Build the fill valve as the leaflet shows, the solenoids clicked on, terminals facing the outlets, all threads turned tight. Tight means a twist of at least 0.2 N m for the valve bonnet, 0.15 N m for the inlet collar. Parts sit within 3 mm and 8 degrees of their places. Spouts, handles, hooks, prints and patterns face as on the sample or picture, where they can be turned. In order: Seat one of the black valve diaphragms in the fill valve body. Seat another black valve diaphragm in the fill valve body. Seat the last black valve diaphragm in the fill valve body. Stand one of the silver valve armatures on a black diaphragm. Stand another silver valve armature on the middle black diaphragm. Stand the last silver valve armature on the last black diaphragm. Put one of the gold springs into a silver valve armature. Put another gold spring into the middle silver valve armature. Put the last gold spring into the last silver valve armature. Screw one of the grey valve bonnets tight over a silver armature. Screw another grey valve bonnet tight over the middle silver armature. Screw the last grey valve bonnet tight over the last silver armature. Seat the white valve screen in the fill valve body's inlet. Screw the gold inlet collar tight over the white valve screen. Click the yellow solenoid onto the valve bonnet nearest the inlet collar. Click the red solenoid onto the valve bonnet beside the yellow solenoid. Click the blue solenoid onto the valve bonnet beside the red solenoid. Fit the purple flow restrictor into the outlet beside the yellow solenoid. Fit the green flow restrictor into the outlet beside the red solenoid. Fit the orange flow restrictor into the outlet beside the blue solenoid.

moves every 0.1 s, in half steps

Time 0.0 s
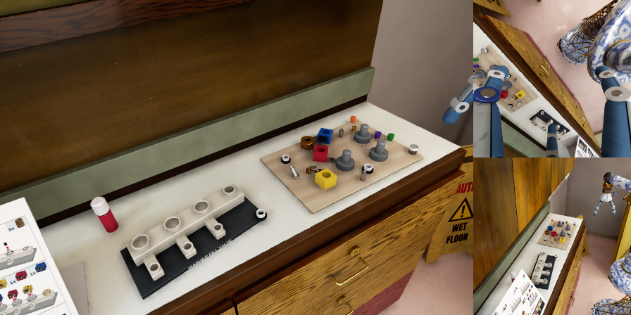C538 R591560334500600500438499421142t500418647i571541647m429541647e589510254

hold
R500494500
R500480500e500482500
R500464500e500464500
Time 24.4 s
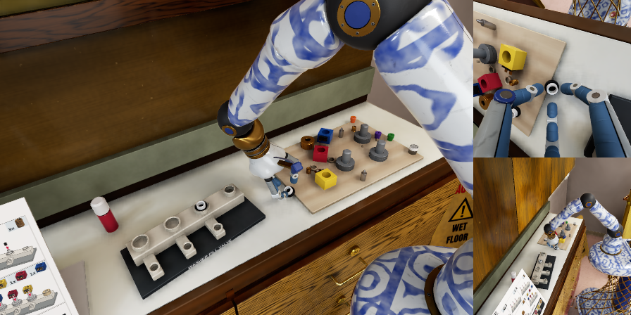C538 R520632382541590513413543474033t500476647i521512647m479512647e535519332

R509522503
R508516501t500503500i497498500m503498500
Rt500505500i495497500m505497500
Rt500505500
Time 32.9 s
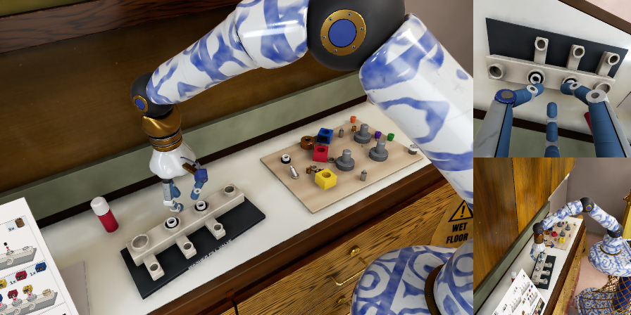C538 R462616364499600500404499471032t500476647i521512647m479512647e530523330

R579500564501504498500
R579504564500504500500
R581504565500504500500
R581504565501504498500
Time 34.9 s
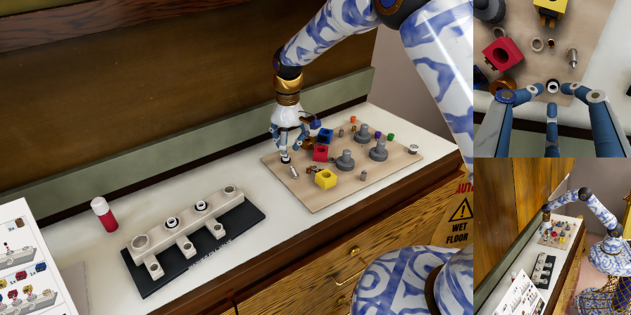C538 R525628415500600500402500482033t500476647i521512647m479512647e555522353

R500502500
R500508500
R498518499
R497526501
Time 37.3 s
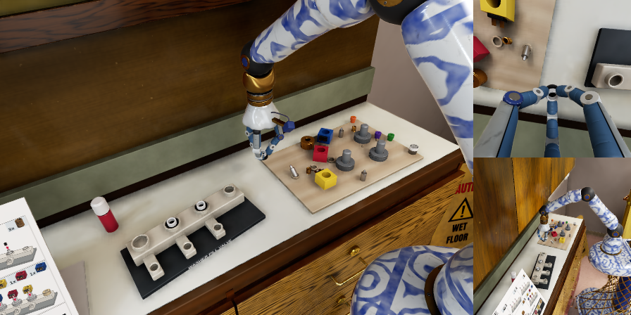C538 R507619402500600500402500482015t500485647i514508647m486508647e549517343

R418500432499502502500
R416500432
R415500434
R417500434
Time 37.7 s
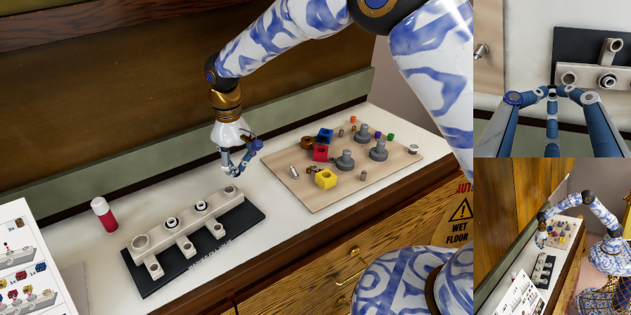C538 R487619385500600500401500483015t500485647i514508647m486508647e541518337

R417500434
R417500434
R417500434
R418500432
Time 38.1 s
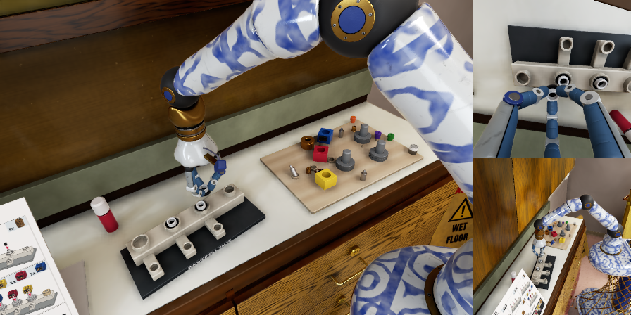C538 R469619371500600500401500483015t500485647i514508647m486508647e532522332

R418500433
R417498434
R417500434
R421502436
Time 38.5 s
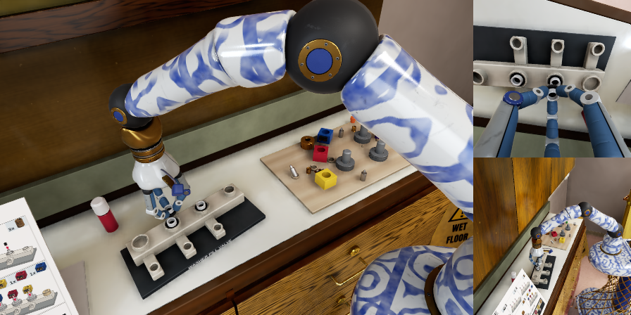C538 R450618356500600500401500483015t500485647i514508647m486508647e521530327

R430502441
R441502451
R458504468
R476506483
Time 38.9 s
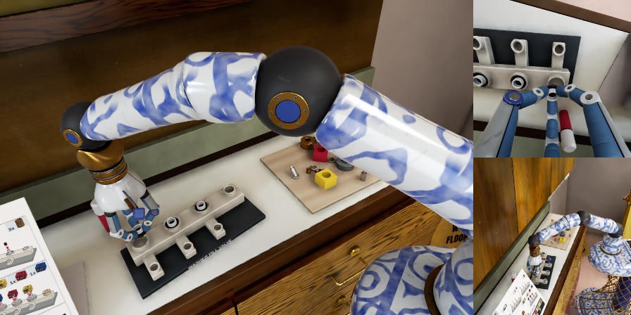C538 R438619346500600500401500483015t500485647i514508647m486508647e513539322

hold
Rt500511495m514491492
hold
hold
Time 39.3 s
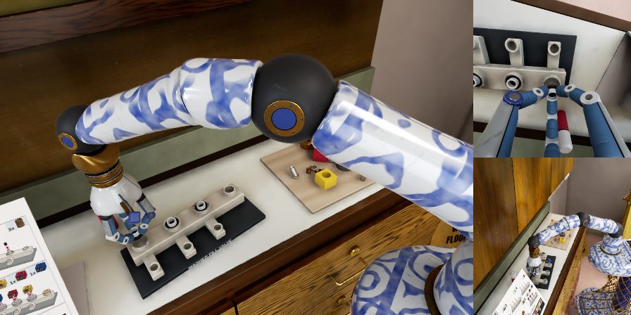C538 R436620344500600500401500483015t500485647i513508647m486508647e512540322

R501508498
R503518499
R503522499
R502520501
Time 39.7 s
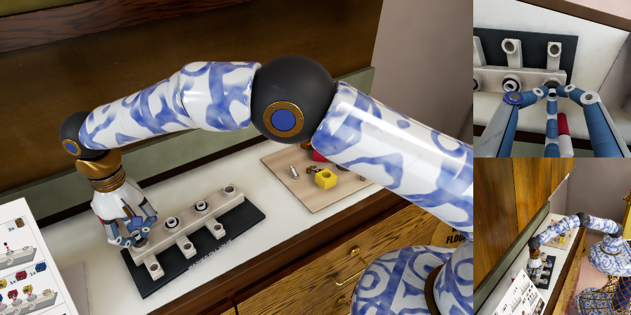C538 R436623344500600500401500483015t500485647i513508647m486508647e512540322

R502516501
R502514501
hold
R500504500
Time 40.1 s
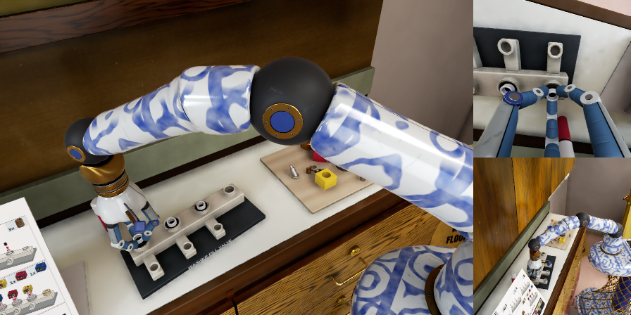C538 R437625344499600500401499483015t500485647i513508647m486508647e512541322

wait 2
Rt500505497i493496496m507496496
Rt500499500i499500500m501500500
Ri501500500m499500500
Rt500499500i501501500m499501500
R500496500t500498500i502501500m498501500
R500490500t500497500i502501500m498502500
R500484500t500497500i503502500m497502500
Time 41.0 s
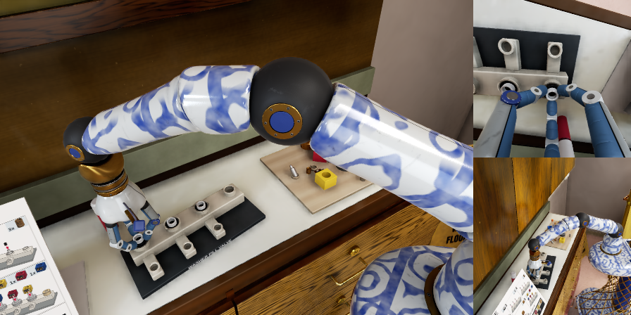C538 R436625344500600500401500483021t500482647i516509647m483509647e512541322

R500482500i502501500m499501500
hold
hold
hold
Rt500506500i495497500m505497500
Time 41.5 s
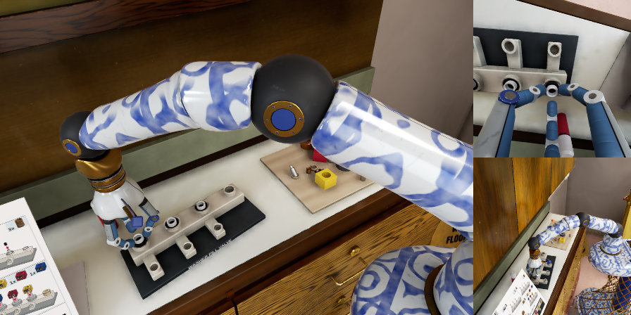C538 R436622344500600500401500483025t500480647i518510647m482510647e512540322

hold
Rt500506500i495497500m505497500
Rt500505500i495497500m505497500
Rt500504498i494497497m506497497
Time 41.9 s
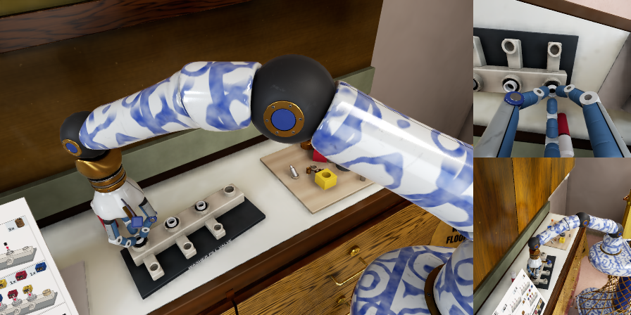C538 R436622344500600500401500483012t500487647i512507647m487507647e512540322

Rt500513493i484491490m516491490
R500500500t500501500i499499500m501499500
R500506500t500498502
R500510500t500497502i503502503m497502503
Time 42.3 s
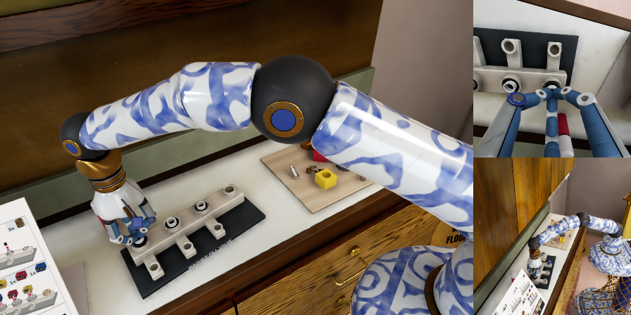C538 R436623344500600500401500483003t500491646i508505645m492505645e512540322

R500512500t500498501
R500516500i502501501
R500518500t500497501
R500516500i503502502m498501502
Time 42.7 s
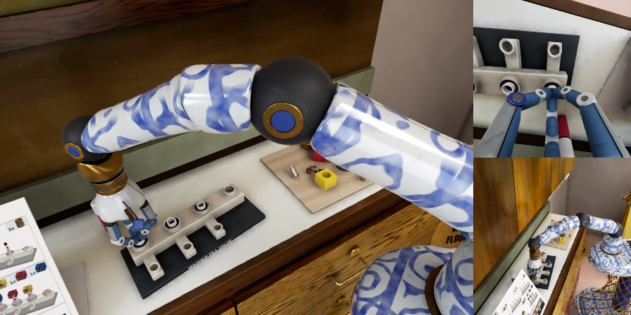C538 R436624344499600500401499483003t500491646i508504646m492505646e512541322

Rt500497502
Rm497502502
Rt500496502
Ri504503502
R500508500t500490502i509506502m491505502
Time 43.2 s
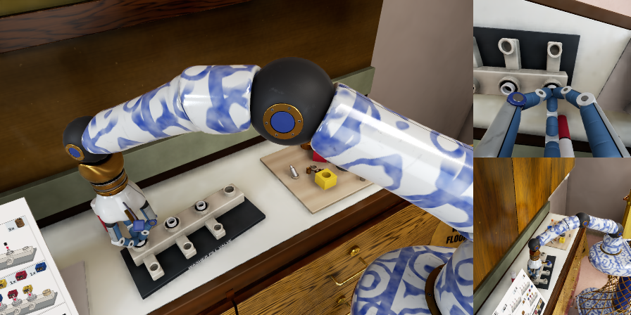C538 R436625344499600500401499483004t500489646i508505646m492505646e512541322

R500504500t500487501i514509502m486508502
R500498500t500493500i515509502m484509502
R500492500t500498499i508505500m488507501
R502482501500502500500i500499499m499501499
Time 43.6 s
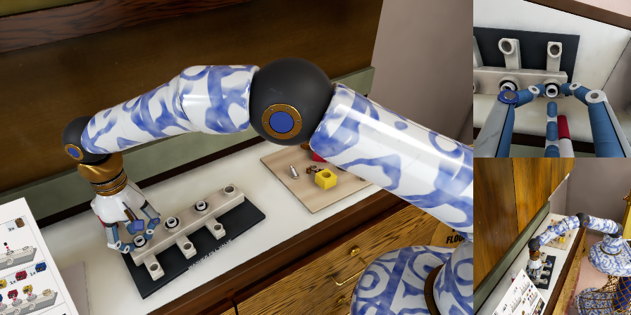C538 R436624344500600500401500483031t500479647i521513647m478512647e512541322

R504476501i497498499m504498499
R516470510498504499500i497498500
R536466525497510497500
R558470540496516494500
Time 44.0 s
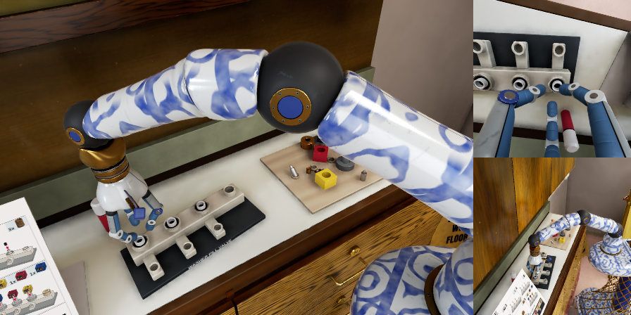C538 R439619346500600499401500486026t500480647i519511647m481511647e515536323

R574480550494520494500
R582490555492524493500
R585498558491526490500e532474522
R585502558491528488500
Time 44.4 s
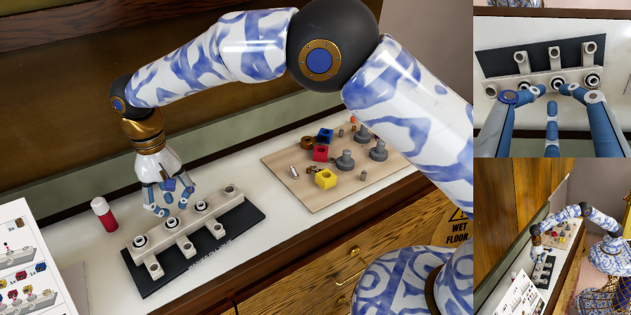C538 R455615357504600494400504502025t500480647i518511647m482510646e524528328

R584502557492532487500
R584500557492534487500
R585502558493532485500
R584502557493532485500
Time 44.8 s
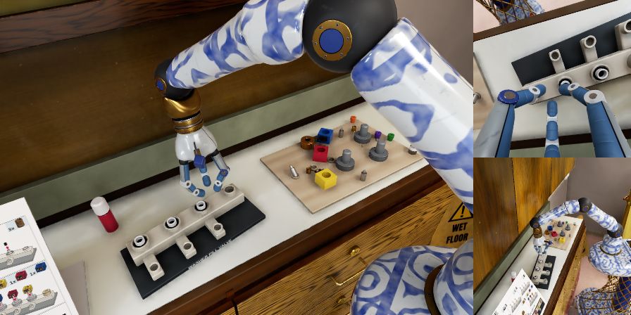C538 R476616371512598485405516528025t500480647i518511647m482510646e530525334

R584502557493534483500
R585504558495534483500
R585504558495532483500
R585502558495530483500
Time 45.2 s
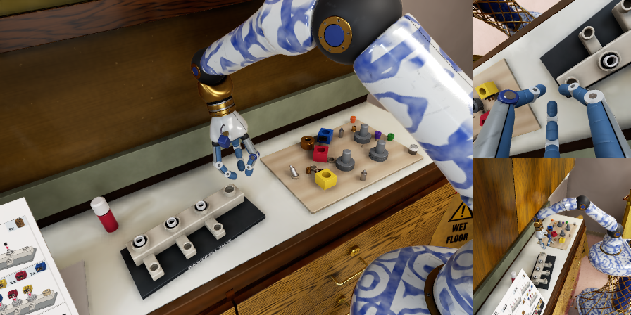C538 R495616383518595477418528550025t500480647i518511647m482510646e534527342

R584502557498528482500
R584504557498526482500
R582510555497524484500
R575518550498520487500
